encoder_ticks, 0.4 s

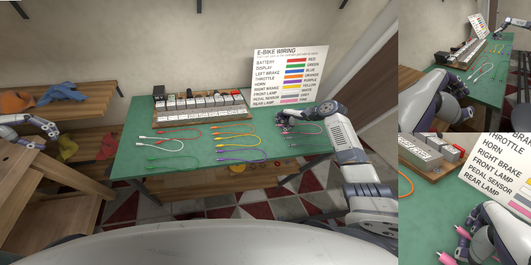R joints 22 48 -3 76 72 -71 -19, 572 -456 -4, -6 24 -97, 97 23 0, 13, tips 17 27 106, 17 66 108, 6 43 75, -10 40 67, -22 39 59. L joints 77 95 -80 83 147 -83 -49, 390 479 183, -25 -49 -84, -75 64 -15, 24, tips 15 -28 124, 21 -66 125, 4 -66 125, -12 -67 122, -27 -69 109. Torso joints 676. Base. Camera 125 -4 540, 61 -3 -79, -5 -100 0
2302,2599,2018,2916,2863,1238,1828,13,17,27,106,17,66,108,6,43,75,-10,40,67,-22,39,59,2919,3129,1134,2996,3716,1106,1489,24,15,-28,124,21,-66,125,4,-66,125,-12,-67,122,-27,-69,109,676,0,0,2048

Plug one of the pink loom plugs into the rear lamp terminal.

2298,2597,2022,2917,2861,1246,1829,5,17,32,107,18,61,108,6,44,74,-10,40,66,-21,39,60,2920,3129,1134,2996,3715,1106,1489,23,15,-28,124,21,-66,125,4,-66,125,-12,-67,122,-27,-69,109,676,0,0,2048
